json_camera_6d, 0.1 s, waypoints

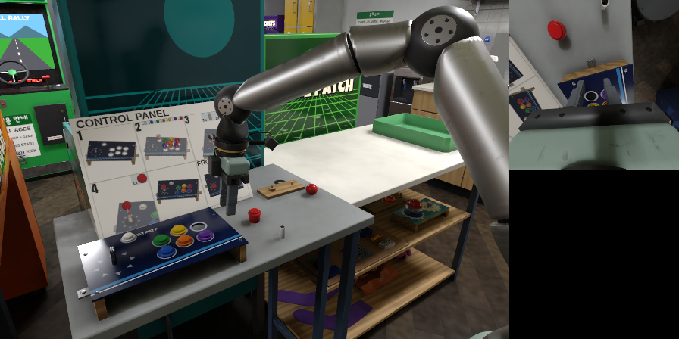R -60 79 748, -8 93 35, 37 36 -86, 36. Base. Camera 456, -1 -92 -38
{"arm": {"position": [-0.060, 0.079, 0.748], "rotation": [0.927, -0.056, 0.370, 0.365, 0.355, -0.861], "gripper": 0.036}, "base": [0.000, 0.000, 0.000]}

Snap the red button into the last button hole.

{"arm": {"position": [-0.033, 0.063, 0.782], "rotation": [0.513, -0.440, 0.737, 0.856, 0.195, -0.479], "gripper": 0.038}, "base": [0.000, 0.000, 0.000]}
